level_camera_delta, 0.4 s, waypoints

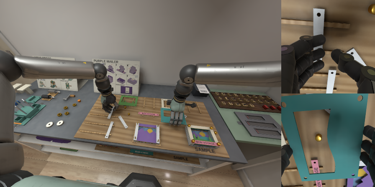R 206 512 340, 1 100 -2, -12 -2 -99, 106, tips 0 -65 144, 23 59 147, 0 58 146, -23 58 147. L -202 538 408, 1 100 -1, 99 -1 -12, 9, tips 0 14 144, 23 -13 146, 0 -13 147, -23 -12 146. Base. Camera 604, 0 69 73, 100 0 0

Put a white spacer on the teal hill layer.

R416486449500500501485t500509502i500496500m500495501r500496500 L481510516500500501501t500501500i500500500m500500501r500500500 B500500500
